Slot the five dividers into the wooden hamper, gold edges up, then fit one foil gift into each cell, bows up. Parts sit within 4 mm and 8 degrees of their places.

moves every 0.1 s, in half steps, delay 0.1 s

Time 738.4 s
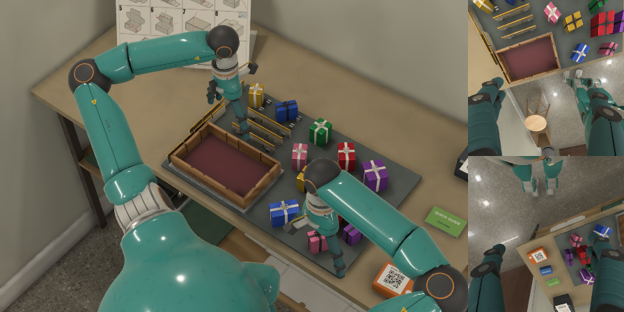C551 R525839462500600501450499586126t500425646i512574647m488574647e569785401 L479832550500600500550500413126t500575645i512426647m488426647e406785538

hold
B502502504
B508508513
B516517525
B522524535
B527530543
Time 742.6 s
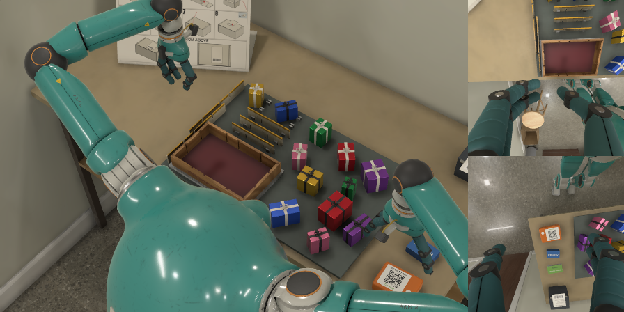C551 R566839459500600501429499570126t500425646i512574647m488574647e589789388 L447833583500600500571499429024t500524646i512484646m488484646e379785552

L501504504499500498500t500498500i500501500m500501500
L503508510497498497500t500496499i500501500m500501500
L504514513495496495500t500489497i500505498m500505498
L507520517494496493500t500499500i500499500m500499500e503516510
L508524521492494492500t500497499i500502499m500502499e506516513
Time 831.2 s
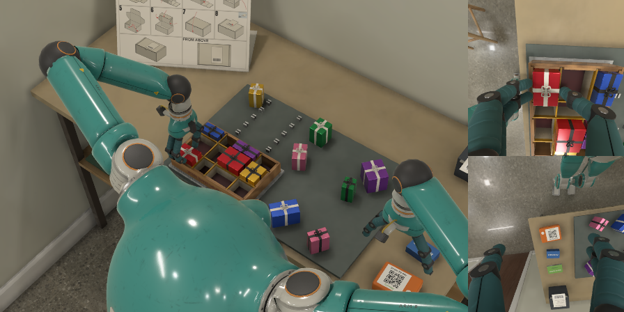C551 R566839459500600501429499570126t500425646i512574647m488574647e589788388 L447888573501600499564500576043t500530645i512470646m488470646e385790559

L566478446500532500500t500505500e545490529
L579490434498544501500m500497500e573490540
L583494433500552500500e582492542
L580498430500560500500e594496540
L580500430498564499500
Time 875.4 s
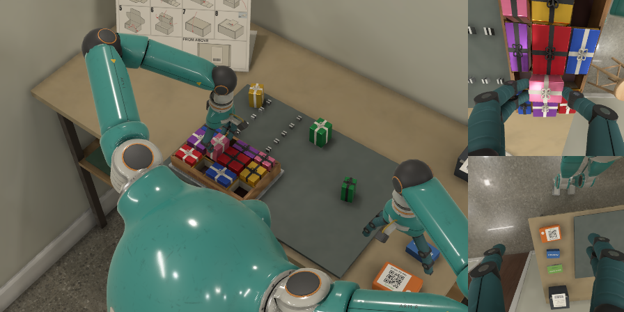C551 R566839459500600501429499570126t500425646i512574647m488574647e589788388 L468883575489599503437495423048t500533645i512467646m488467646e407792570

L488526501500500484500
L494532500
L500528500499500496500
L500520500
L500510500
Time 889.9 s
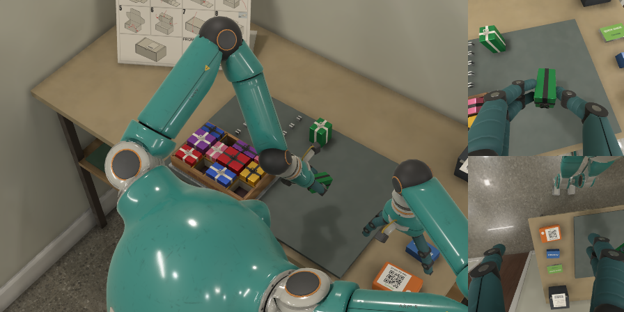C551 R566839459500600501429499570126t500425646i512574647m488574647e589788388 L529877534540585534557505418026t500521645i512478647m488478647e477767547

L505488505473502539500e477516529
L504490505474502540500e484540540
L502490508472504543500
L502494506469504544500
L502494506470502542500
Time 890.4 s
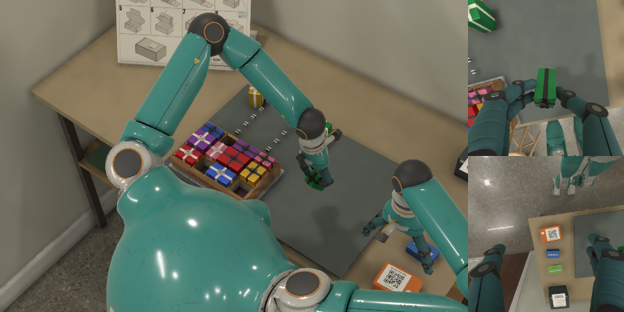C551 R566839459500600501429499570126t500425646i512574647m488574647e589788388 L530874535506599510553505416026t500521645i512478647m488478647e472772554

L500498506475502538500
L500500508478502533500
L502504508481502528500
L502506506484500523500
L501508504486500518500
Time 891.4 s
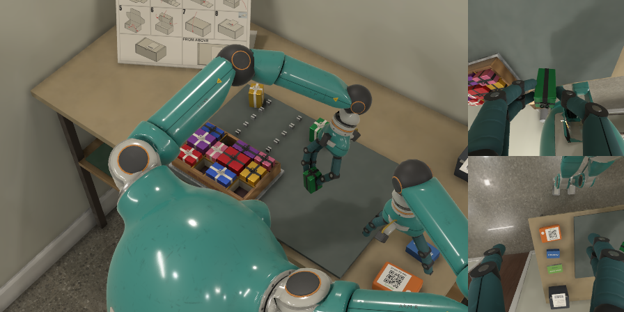C551 R566839459500600501429499570126t500425646i512574647m488574647e589788388 L530875537459588477550501414026t500521645i512478647m488478647e485795553

L500512500499500504500
L500530500499500502500
L500548500
L500558500
L500560500
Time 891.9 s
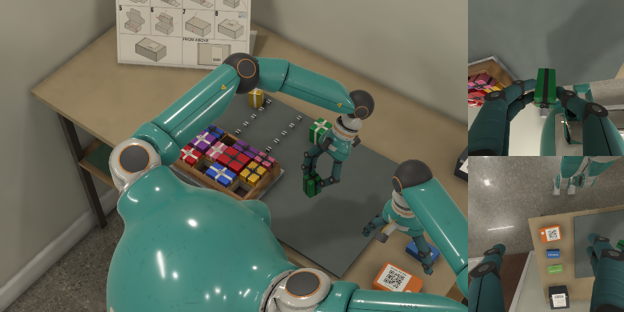C551 R566839459500600501429499570126t500425646i512574647m488574647e589788388 L530881537456586475550500414026t500521645i512478647m488478647e487801552

L500550500
L500538500
L500528500
L500518500
hold
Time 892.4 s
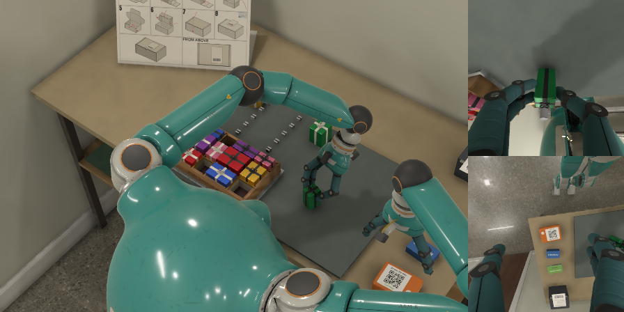C551 R566839459500600501429499570126t500425646i512574647m488574647e589788388 L530893537456587475550501414026t500521645i512478647m488478647e489809551

hold
L500500500
hold
Lt500492497i500507498m500507498
Lt500499500i500501500m500501500
Lt500501500i500499500m500499500
Lt500502500i500497500m500497500
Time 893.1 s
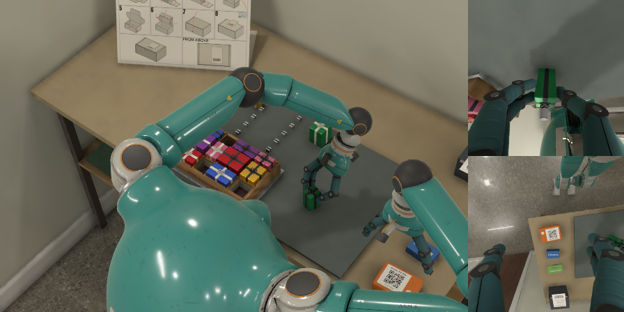C551 R566839459500600501429499570126t500425646i512574647m488574647e589788388 L530894537457587475550501414028t500522646i512478647m488478647e489810551

Lt500503500i500496500m500496500
Lt500507500i500494500m500494500
Lt500509500i500493500m500493500
hold
hold
hold
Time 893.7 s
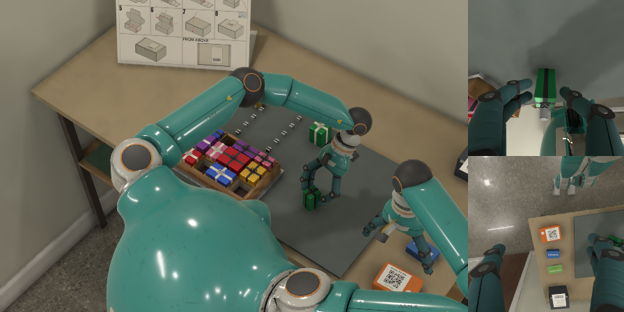C551 R566839459500600501429499570126t500425646i512574647m488574647e589788388 L530894537457587475550501414045t500532646i512470647m488470647e489810551

hold
hold
L502494501501500498500e500486500
L505480505504500491500e493466506
L510464506510500485500e481450514
L510454506514500477500e470434519
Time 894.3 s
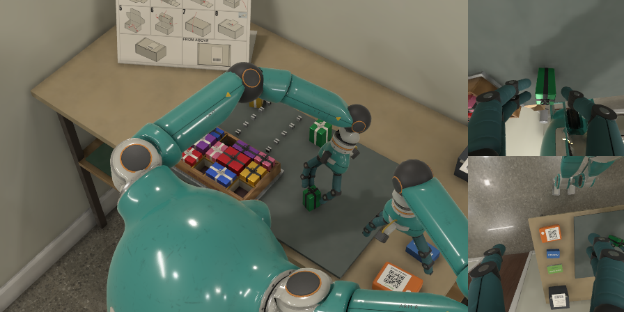C551 R566839459500600501429499570126t500425646i512574647m488574647e589788388 L531891538461589477551500414047t500533646i512469647m488468647e488806551

L507452504515500471500
L505448505518500468500
L502448501518500468500
L500448500517500470500
L499450498515500473500
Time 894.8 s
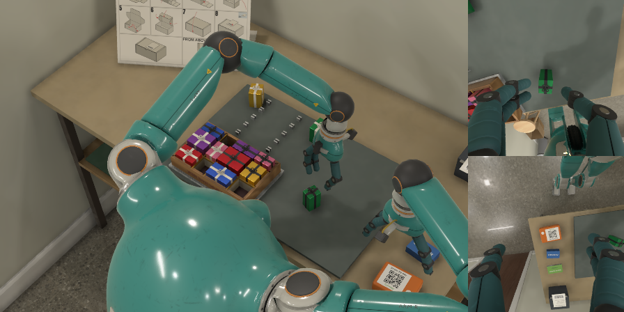C551 R566839459500600501429499570126t500425646i512574647m488574647e588788388 L533878539487599492551500414047t500533646i512469647m488468647e478787556

L499456496511500478500
L498470499507500488500
L498486501503500495500
hold
hold
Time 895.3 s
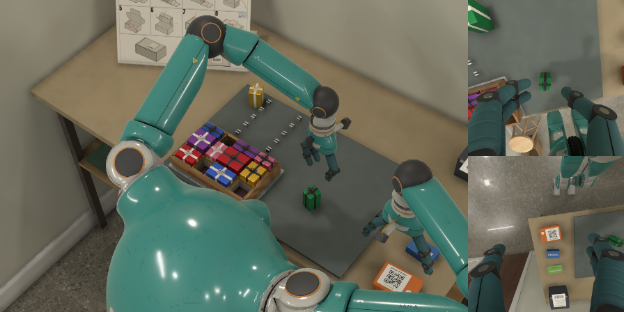C551 R566839459500600501429499570126t500425646i512574647m488574647e588788388 L533870539500600500551500414047t500533646i512469647m488468647e470776557

L500518500t500498500i500502500m500502500
L498538499t500496499i500503499m500503499e514514498
L490556493t500499500i500501500m500501500
L482560488t500499500i500501500m500501500
L475546486
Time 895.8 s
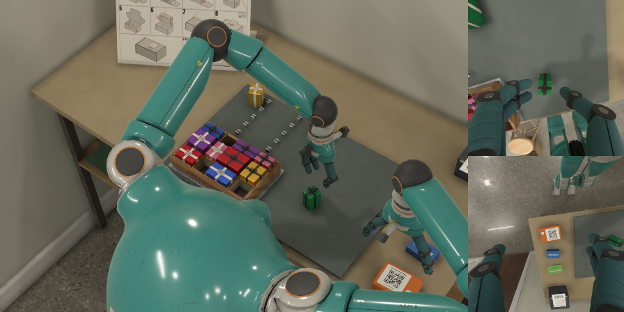C551 R566839459500600501429499570126t500425646i512574647m488574647e589788388 L531879538500600500551500414044t500531645i512470646m488470647e472778557

L475522486
L483508490
hold
hold
hold
hold
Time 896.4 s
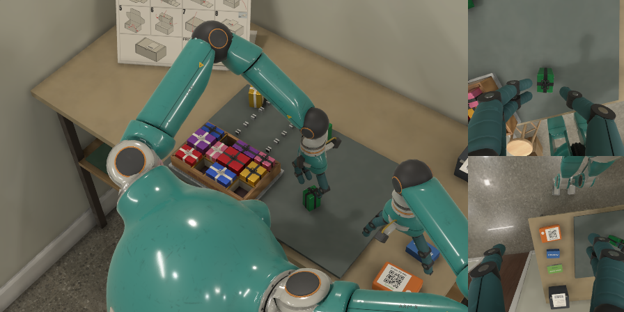C551 R566839459500600501429499570126t500425646i512574647m488574647e588788388 L527884535500600500551500414043t500530646i512471647m488471647e472780558

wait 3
L501514502
L501530504
L501536504500498500500
L502528501
L500518500
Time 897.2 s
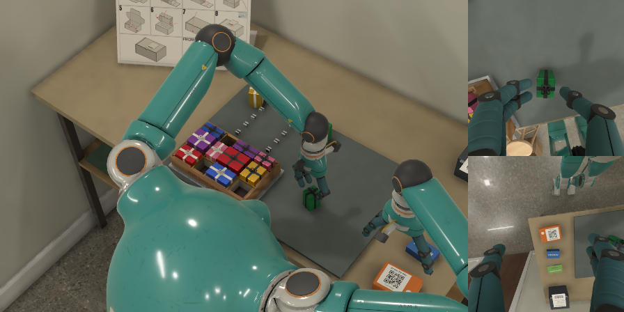C551 R566839459500600501429499570126t500425646i512574647m488574647e589788388 L527889536500600500551500414043t500530646i512471647m488471647e474783558

hold
hold
hold
Lt500495500i500505500m500505500
hold
Lt500495500i500505500m500505500
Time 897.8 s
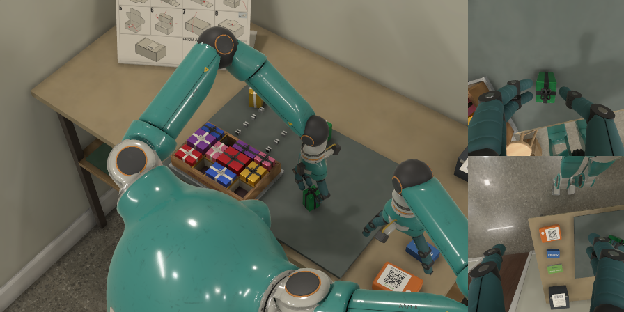C551 R566839459500600501429499570126t500425646i512574647m488574647e588788388 L527891536500600500552500414041t500530646i512471647m488471647e475785558

Lt500495500i500505500m500505500
Lt500495500i500505500m500505500
Lt500495500i500505500m500505500
Lt500499500i500501500m500501500
Lt500494498i500504499m500504499
Lt500489496i500508497m500508497
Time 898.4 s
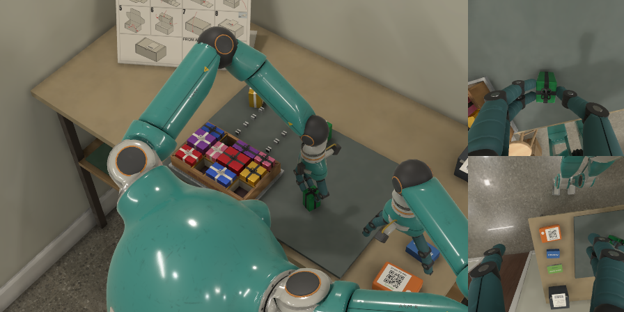C551 R566839459500600501429499570126t500425646i512574647m488574647e588788388 L527891536500600500552500414029t500523646i512478647m488478647e475785558

Lt500486495i500510497m500510497
L500486500i500510497m500510497
L499462502i500510497m500511497
L492436508500504500500e471458502
L479418520501514502500e452450507
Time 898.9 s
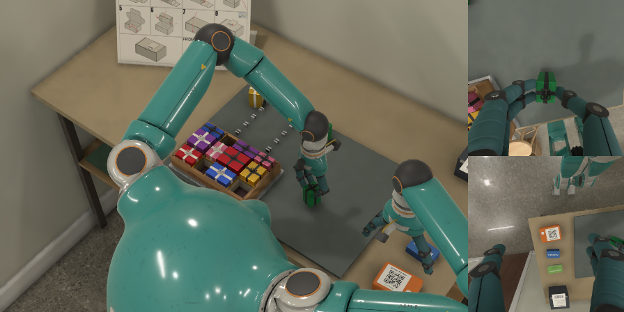C551 R566839459500600501429499570126t500425646i512574647m488574647e589788388 L527886536500600500551500414026t500522645i512479647m488479647e473783558

L462416535499524504500e434456516
L446430550497534505500e420470524
L433454564498542507500
L427472572498548507500
L423486573496554507500
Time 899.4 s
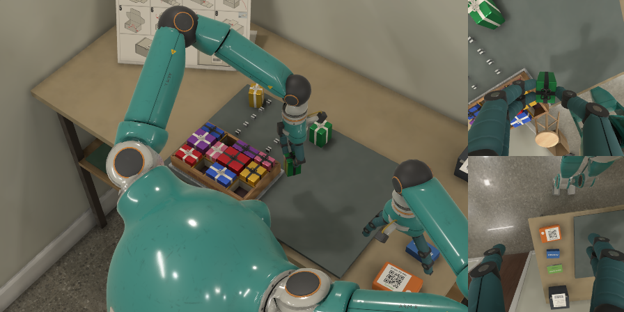C551 R566839459500600501429499570126t500425646i512574647m488574647e589788388 L514868549497600499524500403026t500522645i512479647m488479647e455773563

L421496574496556507500
L419500574496556507500e425512515
L419500574494556508500e430510509
L421500576494556508500
L421502576494552508500
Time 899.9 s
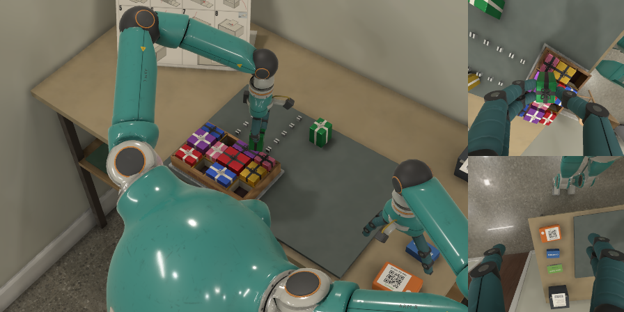C551 R566839459500600501429499570126t500425646i512574647m488574647e588788388 L492867569490599498473495404026t500522645i512479647m488479647e432776569

L426512570493548506500
L434534562493542506500
L452550543495534505500
L479552520497522503500e504516507
L495538505500512500500
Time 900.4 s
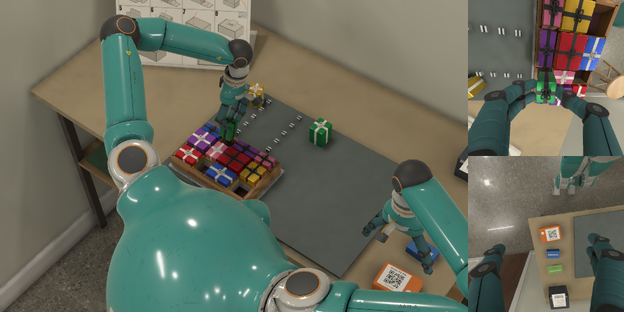C551 R566839459500600501429499570126t500425646i512574647m488574647e588788388 L476875585484599497440488421026t500522645i512479646m488479647e420783571

hold
hold
L500500500500500500500
hold
hold
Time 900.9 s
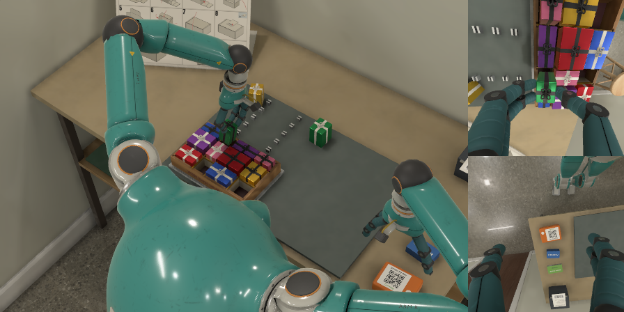C551 R566839459500600501429499570126t500425646i512574647m488574647e589788388 L475878585484599497437488423026t500522645i512479646m488479647e421784571

hold
L500504500
L499508498
L499510498
L500510500
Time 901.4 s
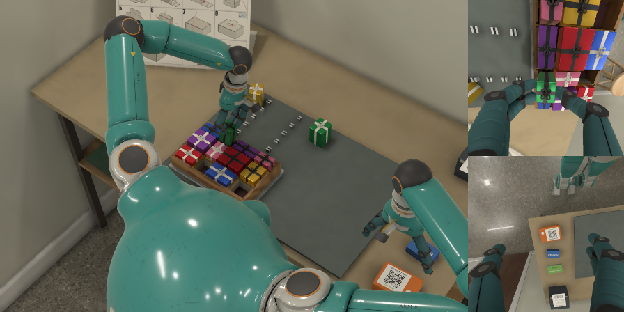C551 R566839459500600501429499570126t500425646i512574647m488574647e589789388 L476879585484599497437488423026t500522645i512479646m488479647e422785571

L504508501
L506504500
L502504499500500494500
L494508500503500489500
L485512498503500482500
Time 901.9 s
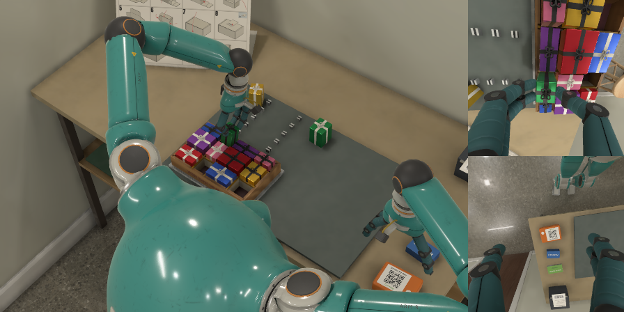C551 R566839459500600501429499570126t500425646i512574647m488574647e589789388 L476881585487599498437490423026t500522645i512479646m488479647e422786572

L484516496504500478500
L489518497503500482500
L495518497502500491500
L498518499
L500516500
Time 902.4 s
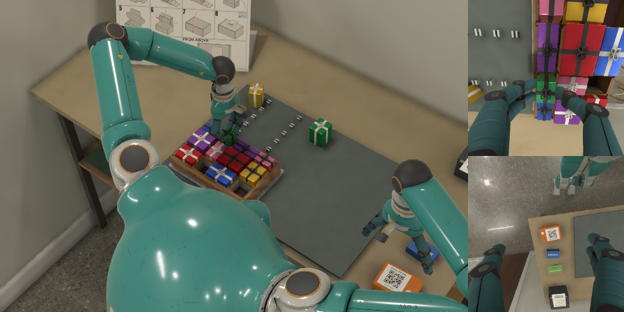C551 R566839459500600501429499570126t500425646i512574647m488574647e589789388 L474886584500600500436501423026t500522645i512479646m488479647e412787570

L500510500
L500506500
hold
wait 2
Lt500493498i500505498m500505498
L500498500t500501500i500501500m500501500
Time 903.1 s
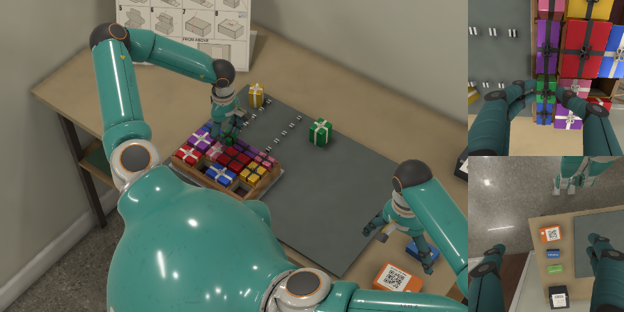C551 R566839459500600501429499570126t500425646i512574647m488574647e589789388 L474888584500600500436500423026t500522645i512479646m488479647e413788571

Lt500502500i500498500m500499500
L502494501500498500500t500503500i500497500m500497500
L511482501500492500500t500503500i500496500m500496500
L524470504500482500500t500507500i500492500m500492500
L558478507500462500500t500507500m500493500
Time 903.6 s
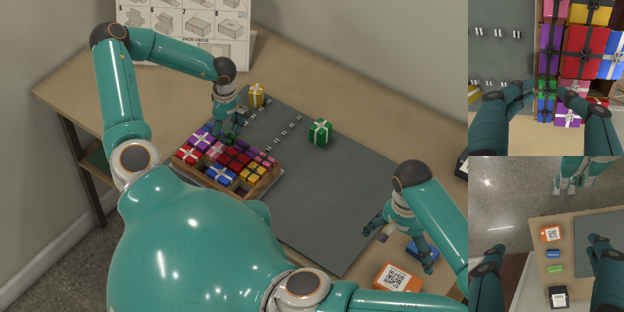C551 R566839459500600501429499570126t500425646i512574647m488574647e589789388 L475885584500600500440500420034t500526646i512475647m488475647e413788571

L592494512500442500500e591496512
L607502512500430500500e607502510
L605500512500424500500i500499500e601506503
L601500511499422498500e596510496
L597500513501420498500
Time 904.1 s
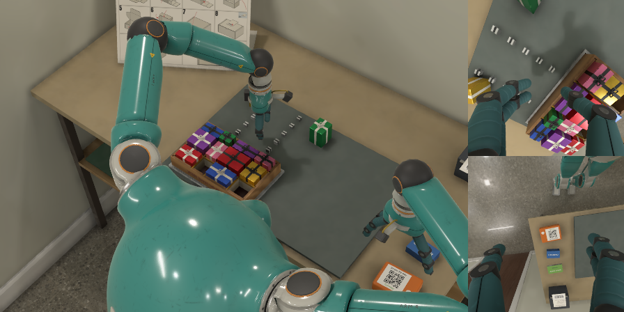C551 R566839459500600501429499570126t500425646i512574647m488574647e589788388 L500883587500600500494500400046t500532646i512469647m488469647e434787573

L599498512502420499500
L601504511500422500500
L605502512500426500500
L603500513502434499500
L584500510502452499500
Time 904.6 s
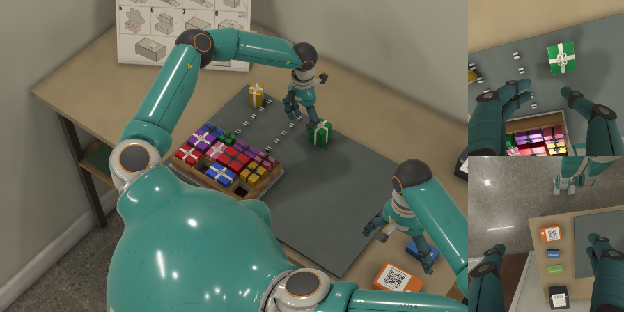C551 R566839459500600501429499570126t500425646i512574647m488574647e588788388 L528883590499600499561500421046t500532646i512469647m488469647e461794568

L558500509501472498500
L531500506501486498500
hold
hold
hold
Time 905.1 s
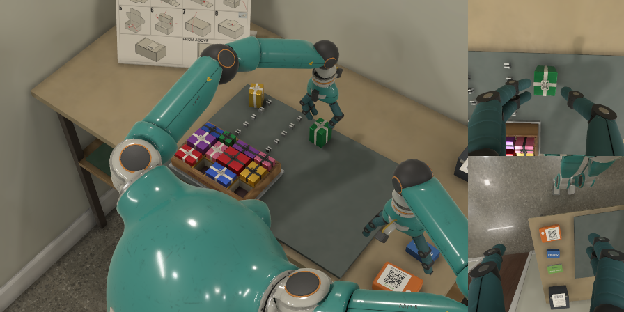C551 R566839459500600501429499570126t500425646i512574647m488574647e588788388 L538883591500600500576500435046t500532646i512469647m488469647e474801562

Lt500504500i500496500m500496500
hold
Li500496500m500496500
Lt500502500
L500502500
L499516502
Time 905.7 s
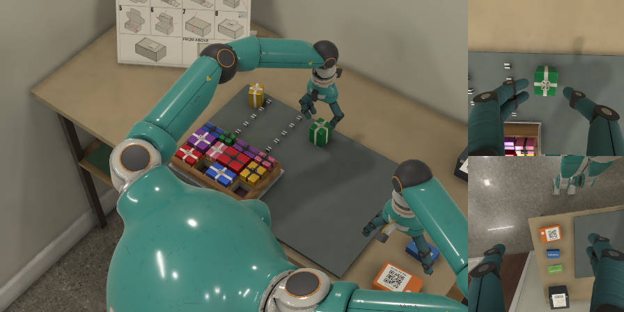C551 R566839459500600501429499570126t500425646i512574647m488574647e588788388 L538883592500600500575500434054t500536646i512465647m488465647e474801562

L499530502501502502500
L498536501
L500532500
L500518500502500499500
L500506500
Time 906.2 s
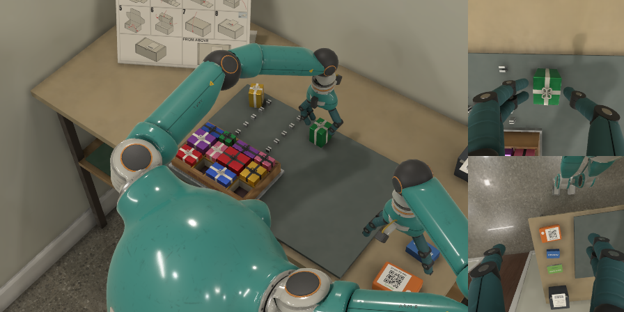C551 R566839459500600501429499570126t500425646i512574647m488574647e588788388 L538891592500600500575500434055t500536646i512465647m488465647e475806562

hold
hold
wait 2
Lt500495500i500505500m500505500
hold
Lt500495500i500505500m500505500
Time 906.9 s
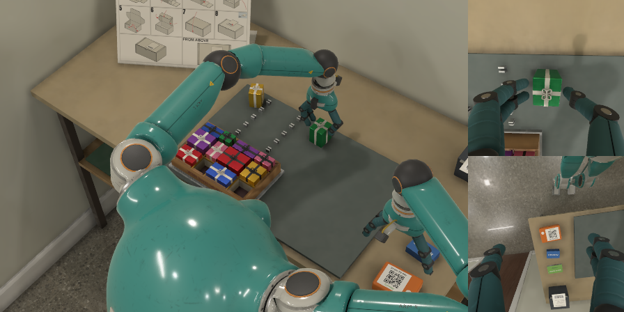C551 R566839459500600501429499570126t500425646i512574647m488574647e588788388 L538891592500600501575501434051t500534646i512466647m488467647e475806562

Lt500495500i500505500m500505500
Lt500495500i500505500m500505500
Lt500495500i500505500m500505500
Lt500499500i500501500m500501500
Lt500495499i500504499m500504499
Lt500489497i500507498m500508498
Lt500486495i500510497m500510497
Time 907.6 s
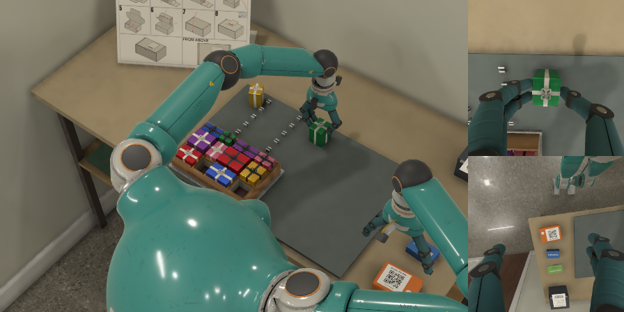C551 R566839459500600501429499570126t500425646i512574647m488574647e588788388 L538891592500600501575501434039t500529646i512472647m488472647e475806562

L499488498t500487496m500510497
L498464499t500487496i500511497m500511497
L489438491500494500500e479440508
L475422476502480499500e461414511
L455426458504466499500e443404510
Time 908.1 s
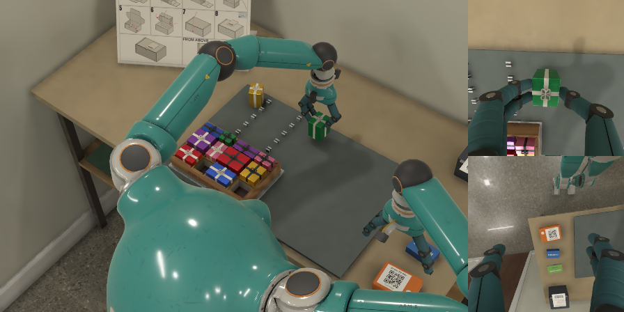C551 R566839459500600501429499570126t500425646i512574647m488574647e588788388 L536882590500600501577501436037t500527645i512473646m488473646e473799563

L439440444504454499500e433404504
L425464434504444499500e435412497
L420484429504436499500e435432497
L420490429505432496500e435448499
L419496427505428495500e435466504
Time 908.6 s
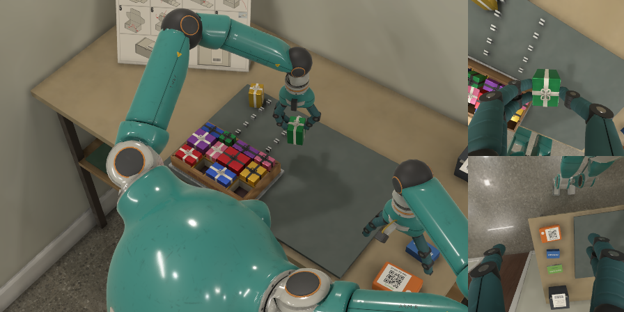C551 R566839459500600501429499570126t500425646i512574647m488574647e588788388 L518870575500600506598501481037t500527645i512473646m488473646e456776564

L419502425505426495500e436482507
L421498426507426494500e438490507
L420498429507430494500e445490503
L420502429504434493500
L422506428504438493500e459498503
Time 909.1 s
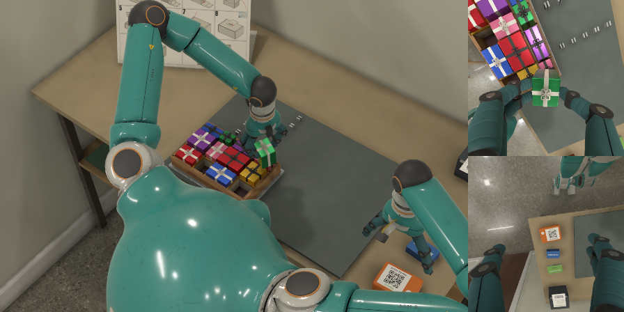C551 R566839459500600501429499570126t500425646i512574647m488574647e588788388 L496870555500599513589494544037t500527645i512473646m488473646e439770565

L424512430504444493500e465510508
L441524446503456495500e486518510
L469536471501472498500e510522512
L489536489499484498500e519520509
L497518497
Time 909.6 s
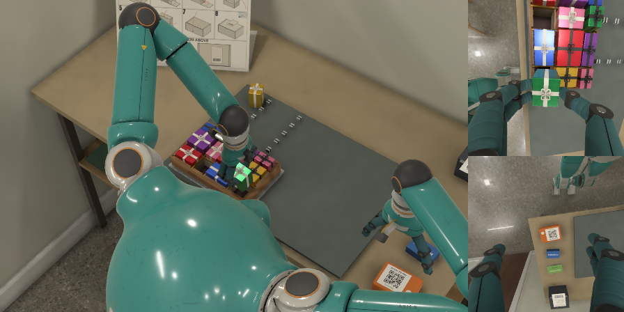C551 R566839459500600501429499570126t500425646i512574647m488574647e588788388 L481877542500599517565488575037t500527645i512473646m488473646e433772567

hold
hold
hold
L499504504497500503500
L500508506495500504500
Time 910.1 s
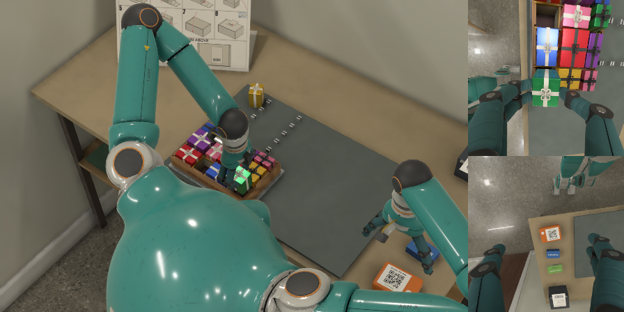C551 R566839459500600501429499570126t500425646i512574647m488574647e589788388 L481878542500599516564488576037t500527645i512473646m488473646e434773567

L499510504
L498512501
L499508496
L500506494
L501506498494500500500
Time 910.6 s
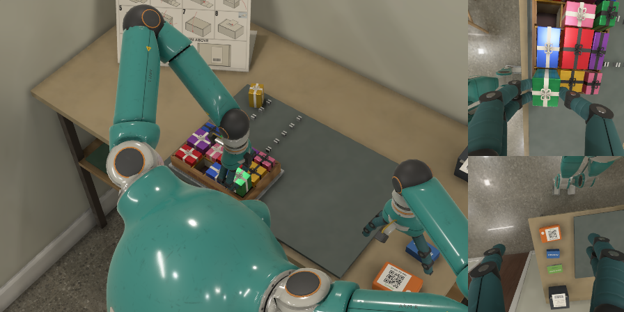C551 R566839459500600501429499570126t500425646i512574647m488574647e589788388 L481880543499599514564490576037t500527645i512473646m488473646e435775568

L500510506488500501500
L498512515482500501500
L499516517479500498500
L499518513483500499500
L500520506e490522509
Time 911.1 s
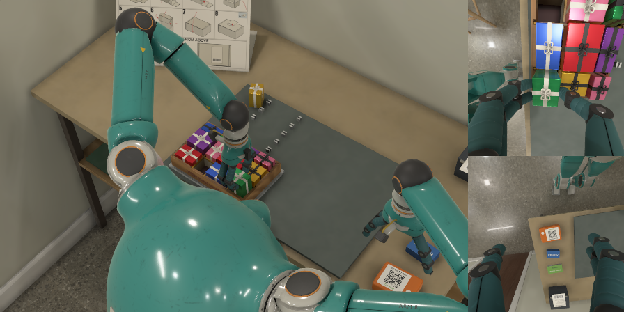C551 R566839459500600501429499570126t500425646i512574647m488574647e589788388 L481884545499600500564501577037t500527645i512473646m488473646e430778569

L501518502498500499500e496524507
L500516500e498520507
L500510500500500500500e501512504
L500506500
hold
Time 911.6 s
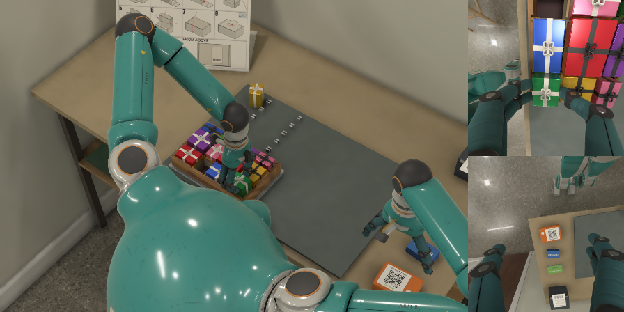C551 R566839459500600501429499570126t500425646i512574647m488574647e589789388 L481888545499600498564503577037t500527645i512473646m488473646e428783571

hold
L500500500
hold
Lt500491497i500508498m500508498
Lt500497499i500503499m500503499
L500498500t500501500i500499500m500499500
Lt500502500i500498500m500498500
L500494500t500503500i500497500m500497500
